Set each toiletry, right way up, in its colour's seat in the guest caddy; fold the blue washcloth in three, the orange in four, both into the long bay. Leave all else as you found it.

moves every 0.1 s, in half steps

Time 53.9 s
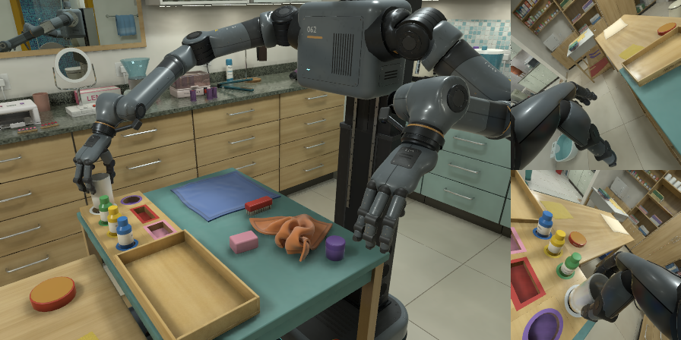C524 R396616490500600500452500412051t517509624i526576625m506577625r487542556e459535576 L557589387500600500571500570096t517513622i529394623m506393625r482393621e648563452

hold
R499504496503500505500
R497508493505500507500
R499508494
R500508498
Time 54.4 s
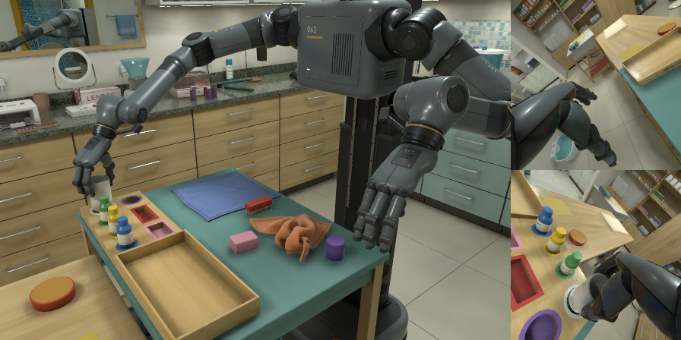C524 R395618488497600502452500412051t517509624i526576625m506577625r487542556e459536574 L557589387500600500571500570096t517513622i529394623m506393625r482393621e648563452

R502512500
R500516502
R500518502
R500518498
R500512498
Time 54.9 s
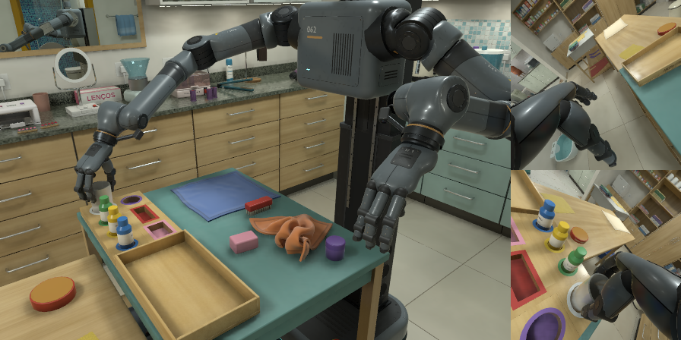C524 R395622489497600502452500412051t517509624i526576625m506577625r487542556e460538573 L557589387500600500571500570096t517513622i529394623m506393625r482393621e648563452

R500504500
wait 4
R500500500t501509500i500495500m500496500
Rt500499500i500499500m500499500
Ri500501500m500501500
Rt500499500i500502500m500502500
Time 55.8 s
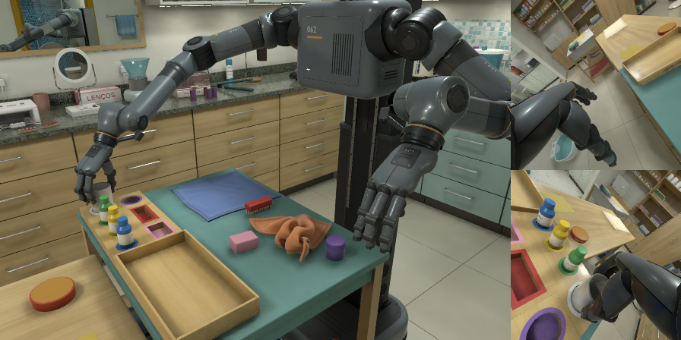C524 R395623489497600502452500412054t517507624i526577625m506578625r487542556e460539572 L557589387500600500571500570096t517513622i529394623m506393625r482393621e648563452

Rt500499500i500503500m500503500
Rt500498500i500503500m500503500
Rt500493500i501511500m500510500r500499504
Rt500494500r500499505
Rt500497500r500499505
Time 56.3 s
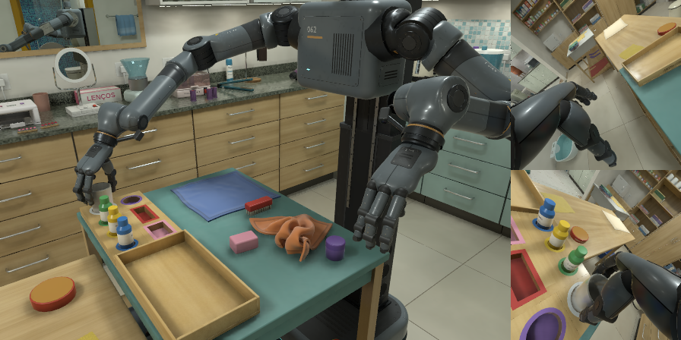C524 R395623489497600502452500412069t517502624i527587625m506587625r487541559e460539572 L557589387500600500571500570096t517513622i529394623m506393625r482393621e648563452

Rt500501500r500499506
Rt500503500r500499505
R500498500r500500504
R502488500r500500502
R502470500
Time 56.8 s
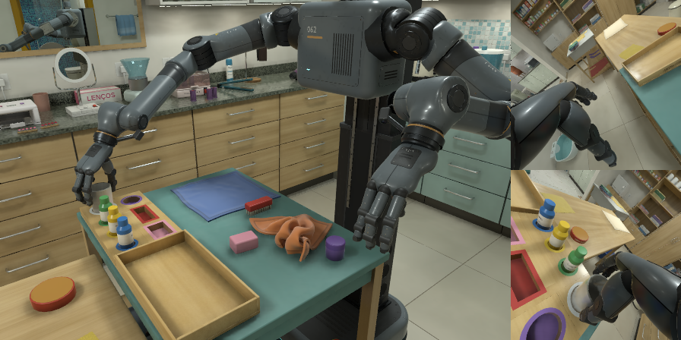C524 R396622488497600502452500412069t517504624i527589625m506589625r487540566e460538573 L557589387500600500571500570096t517513622i529394623m506393625r482393621e648563452

R502448500500496500500
R504428499500490500500
R524430492500484498500e494458523
R552448478500478498500
R578472468502476498500
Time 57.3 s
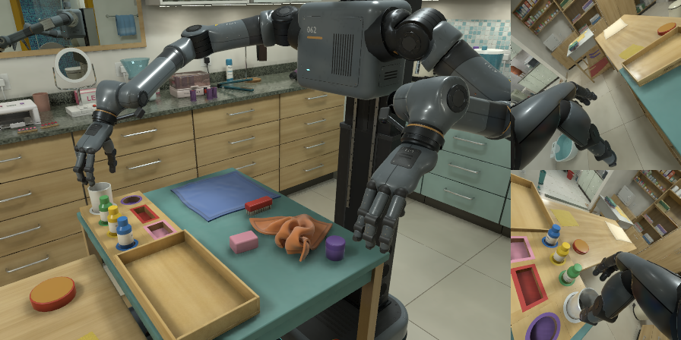C524 R401606486497600501462500407069t517504624i527589625m506589625r487540566e458530579 L557589387500600500571500570096t517513622i529394623m506393625r482393621e648563452

R591490462502476498500
R596502459500478498500
R598506459500478498500
R598504459500478498500e501498496
R596504459500478498500e500500488
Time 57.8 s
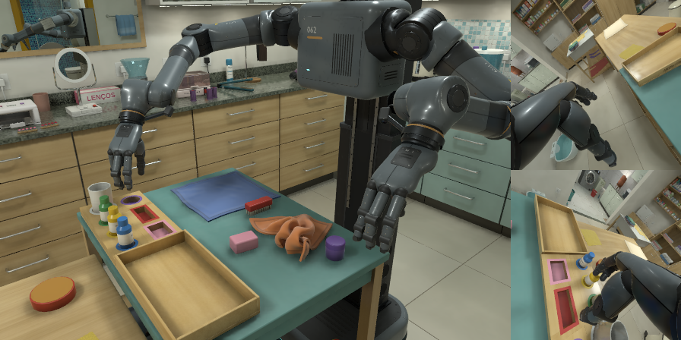C524 R427605476498600502483501401069t517504624i527589625m506589625r487540566e458529579 L557589387500600500571500570096t517513622i529394623m506393625r482393621e648563452

R596504459498478498500e500506486
R598504459498478498500e499506480
R598504459500478500500
R598504459500478500500
R596504459500478498500
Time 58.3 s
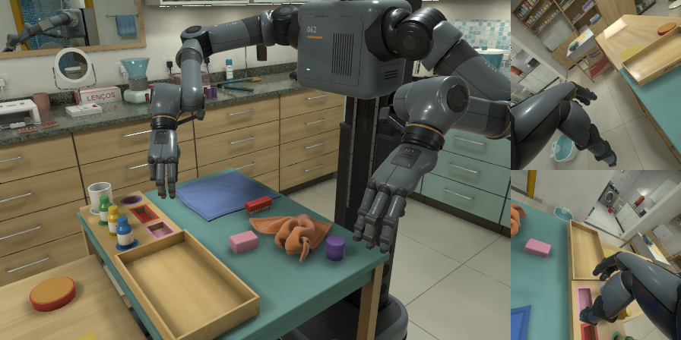C524 R454606465498600501504501400069t517504624i527589625m506589625r487540566e458531574 L557589387500600500571500570096t517513622i529394623m506393625r482393621e648563452

R596502459500478498500
R596502459500478498500
R596504461500478500500
R596506461500478500500e508508451
R596510461500478498500
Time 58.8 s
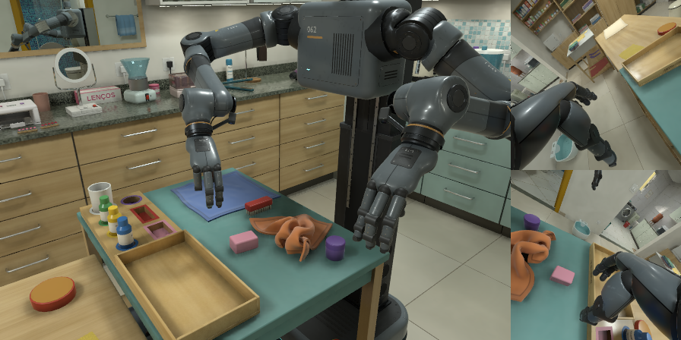C524 R480608454499600501524501403069t517504624i527589625m506589625r487540566e460535562 L557589387500600500571500570096t517513622i529394623m506393625r482393621e648563452

R585528465500476498500
R567558473498474498500
R544574481498478498500
R520568491500484500500
R507546497500490500500
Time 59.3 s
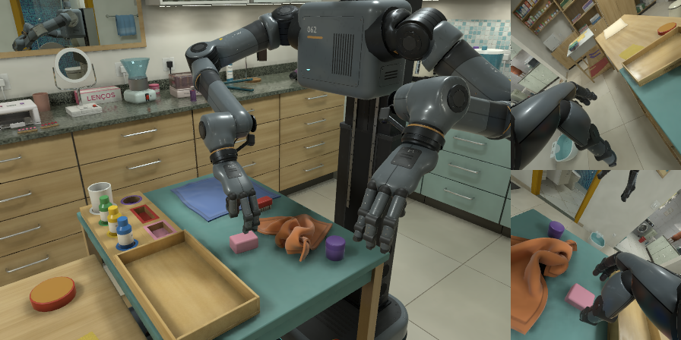C524 R496622447500600501544501410069t517504624i527589625m506589625r487540566e465542550 L557589387500600500571500570096t517513622i529394623m506393625r482393621e648563452

R502520500
hold
hold
hold
hold
hold
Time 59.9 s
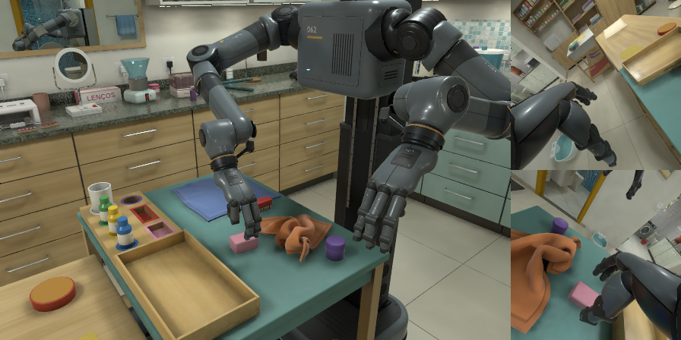C524 R496624447500600501545500411069t517504624i527589625m506589625r487540566e466543549 L557589387500600500571500570096t517513622i529394623m506393625r482393621e648563452

R500514500t500505500i500496500m500495500
R502528498498500500500
R502536500i500496500m500495500
R500534500t500504500i500496500m500495500
R500522500t500504500i500495500m500495500
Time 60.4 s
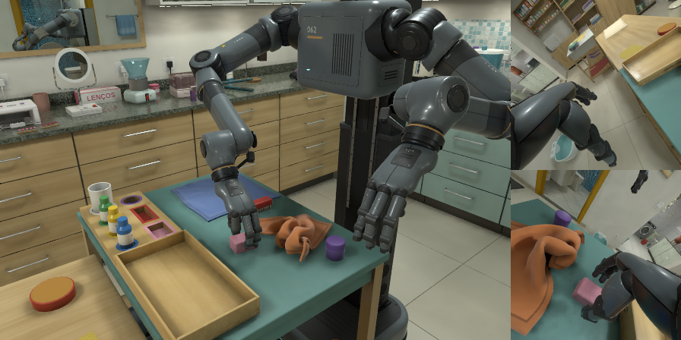C524 R496632447500600500545500411058t517509624i527584625m506583625r487540566e468547548 L557589387500600500571500570096t517513622i529394623m506393625r482393621e648563452

Rt500504500m500495500
Rt499504500i500495500m500494500
Rt499504500i500495500m500494500
Rt500504500i500495500m500494500
Rt500504500i500495500m500494500
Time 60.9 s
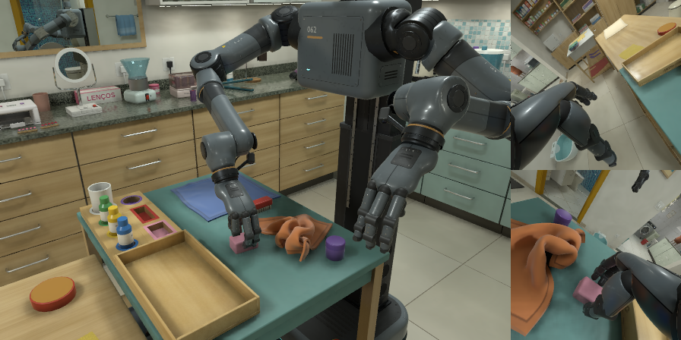C524 R496632447500600500545500411044t517515624i526577625m506574625r487540566e468548548 L557589387500600500571500570096t517513622i529394623m506393625r482393621e648563452

Rt500504500i499495500m500494500
Rt500504500i499495500m500494500
Rt500501500i499494500m500499500
Rt500499500i499494500m500500499
Rt500501500i500499500m500497499
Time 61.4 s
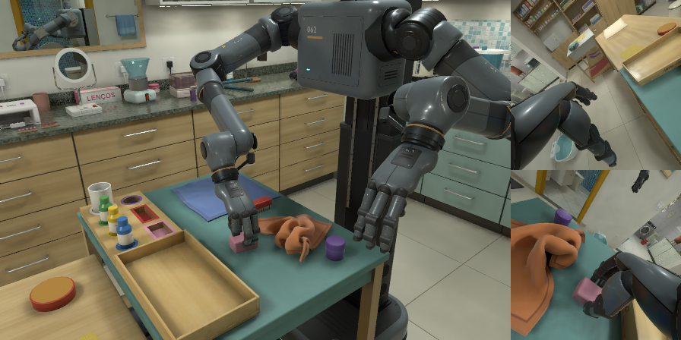C524 R496632447500600500545500411038t517515624i526570625m506571625r487540566e468548548 L557589387500600500571500570096t517513622i529394623m506393625r482393621e648563452

Rt501509499i500498499m500494498
Rt501516498i500496499m500492498r500500497
Rt501519496i499493498m500491497
R500496500r500500497
R500478500i499491498m500490497r500500497e492482501
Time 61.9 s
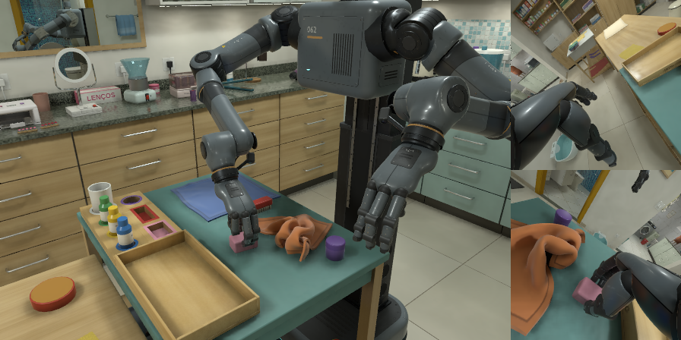C524 R496631447500600500545500411035t517518623i526570625m506569625r487540563e468548548 L557589387500600500571500570096t517513622i529394623m506393625r482393621e648563452

R500458500500504500500t501517497r500500497
R498444500500518500500i499492498
R493442503500532500500r500500497
R479456507500538500500
R462472510500538500500
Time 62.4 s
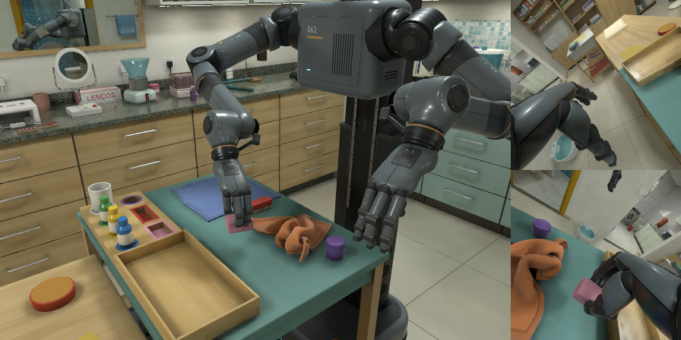C524 R493618448500600500523500403035t517518623i526569624m506569625r487540559e465545554 L558589387500600500571500570096t517513622i529394623m506393625r482393621e648563452

R447488512500538500500r500501498
R439498514500538500500
R435502516500538500500
R435500516500538500500r500501499
R437500516500538502500
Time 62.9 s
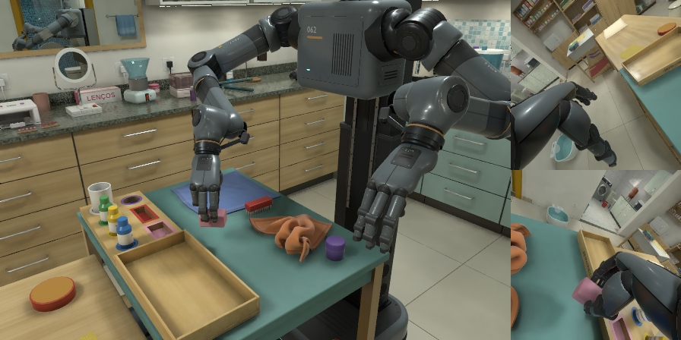C524 R476618452500600500487500401035t516518623i526569624m506569625r487542557e465549562 L557589387500600500571500570096t517513622i529394623m506393625r482393621e648563452

R437500516500540502500
R437502516500538500500
R435500516500538500500
R435500516500538500500
R435500516500538502500
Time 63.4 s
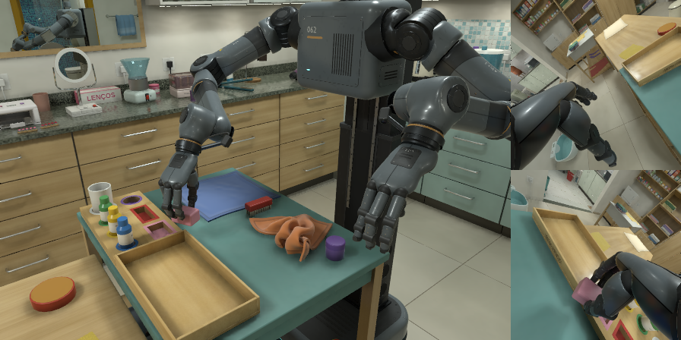C524 R458618456501600500452500412035t516518623i526569624m506569625r487542557e466553566 L557589387500600500571500570096t517513622i529394623m506393625r482393621e648563452

R437500516500538502500e502504500
R439502514500538500500e503502496
R443506513500540500500e505508493
R454516511500538500500e510514489
R470522507500530502500
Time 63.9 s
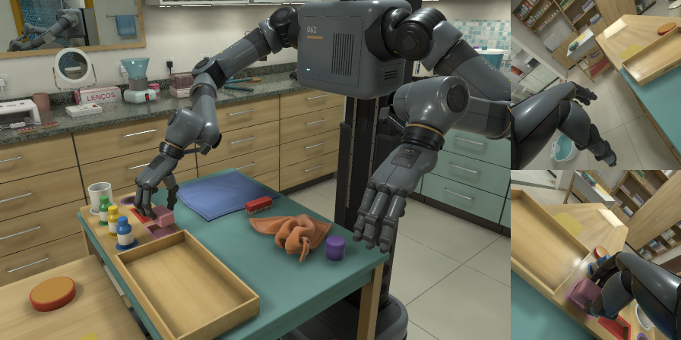C524 R443621459501600500424501434035t516518623i526569624m506569625r487542557e467555565 L557589387500600500571500570096t517513622i529394623m506393625r482393621e648563452

R487524504500522502500
R498518502500514502500
hold
R500500500500500500500
hold
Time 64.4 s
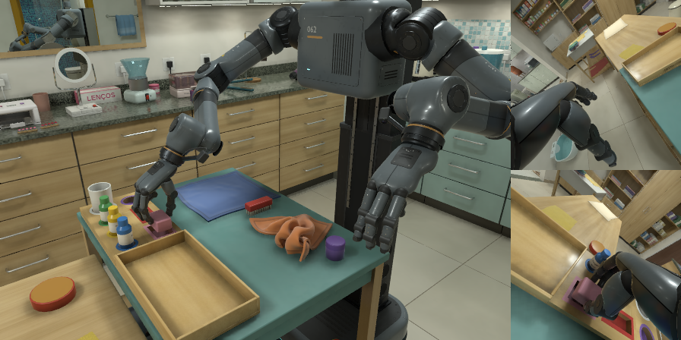C524 R442624459500600500419500441035t516518623i526569624m506569625r487542557e469558563 L557589387500600500571500570096t517513622i529394623m506393625r482393621e648563452

hold
R500498500
hold
R499502496502496502500
R497506493502494502500
R499508496502496500500
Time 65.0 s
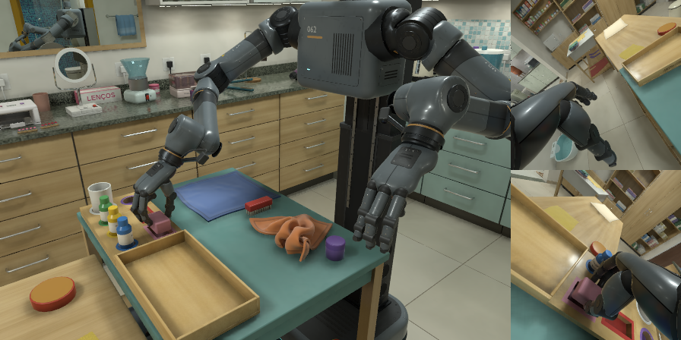C524 R442625458499600501421500439035t516518623i526569624m506569625r487542557e469558562 L557589387500600500571500570096t517513622i529394623m506393625r482393621e648563452

R500508500
R502512500
R502516500
R500518500
R500516500
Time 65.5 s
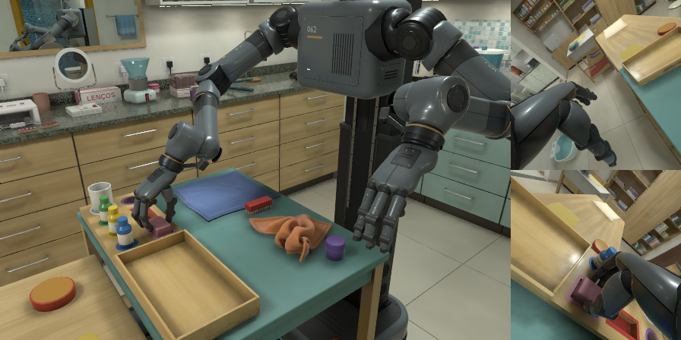C524 R442629458499600502421500438035t516518623i526569624m506569625r487542557e470559561 L557589387500600500571500570096t517513622i529394623m506393625r482393621e648563452

R500510500
R500506502
R500502502
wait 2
Rt501509499i500496500m500495499
Rt501500500i500499500m500499500
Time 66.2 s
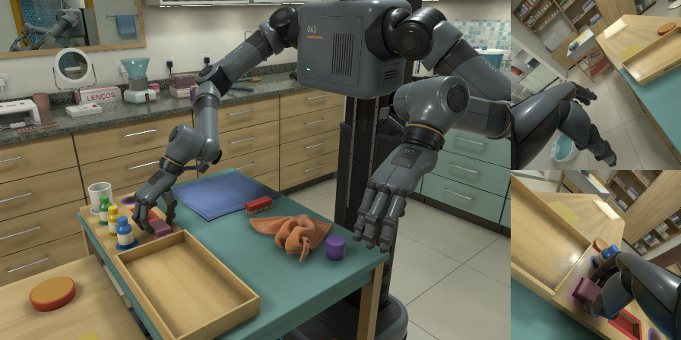C524 R442630459499600501421500438035t517518624i526570625m506569625r487542557e471560561 L557589387500600500571500570096t517513622i529394623m506393625r482393621e648563452

Rt500499500i500501500m500501500
Rt500499500i500502500m500502500
Rt500499500i500503500m500503500
Rt500498500i500503500m500503500
Rt500492500i501509500m500511500r500499504
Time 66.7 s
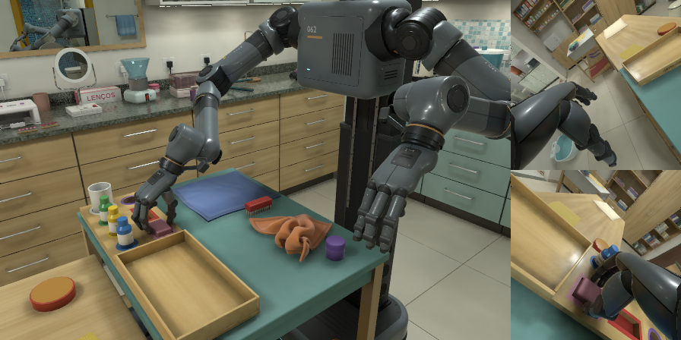C524 R442630459499600501421500438041t517515624i526573625m506572625r487542557e471560561 L557589387500600500571500570096t517513622i529394623m506393625r482393621e648563452

Rt500488500i501514500m500515500r500499505
Rt500488500i501515500m500516499r500500506
Rt500494500r500499506
Rr500499505
Rm500501500
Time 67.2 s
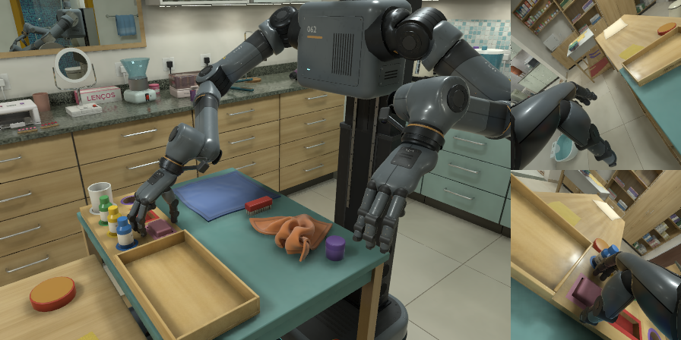C524 R442630459499600501421500438070t517503624i527589625m506590624r487540565e471560561 L557589387500600500571500570096t517513622i529394623m506393625r482393621e648563452

hold
R500498500
R500488500
R500468500
R500446500500498500500e482476509
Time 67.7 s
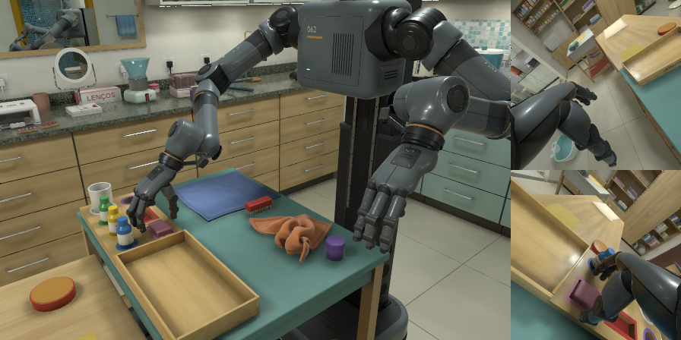C524 R442625459499600501421500438070t517503624i527589625m506590625r487540566e470559562 L557589387500600500571500570096t517513622i529394623m506393625r482393621e648563452

R502426500500494500500e476464512
R509414497500492500500
R519412497500490500500
R544434491500488498500
R576464484500488500500
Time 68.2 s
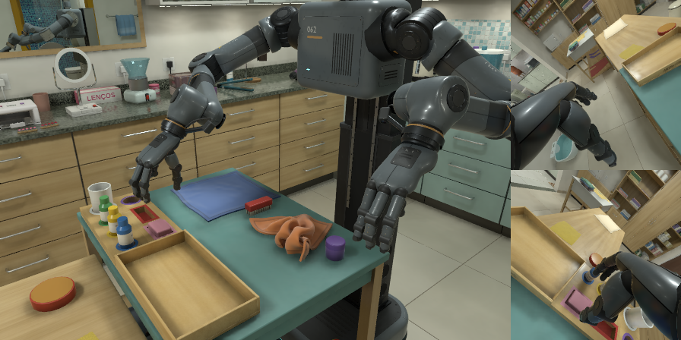C524 R449605457499600501427500432070t517503624i527589625m506590625r487540566e465551565 L557589387500600500571500570096t517513622i529394623m506393625r482393621e648563452

R599490478500488500500e507508485
R609502477500488498500e510512475
R607504477500488500500e513514470
R609506477500488500500
R607504477500490498500
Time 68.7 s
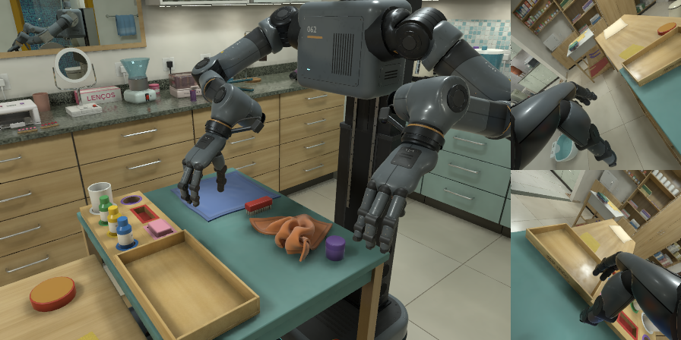C524 R478605451499600500435499424070t517503624i527589625m506590625r487540566e468554559 L557589387500600500571500570096t517513622i529394623m506393625r482393621e648563452

R607504479500490498500
R609504477500488500500
R607504477500488500500e526512452
R607504477500488500500e529508450
R607502479500488500500e535512449
